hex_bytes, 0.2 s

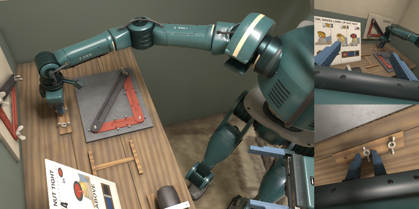R -264 815 573, 0 100 0, 22 0 -98, 24. L 257 541 228, -98 9 20, 19 -4 98, 110. Base. Camera 1679, 7 80 59, 100 -9 0

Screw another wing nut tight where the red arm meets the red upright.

801801871800800800C82800800800800800800000800800800
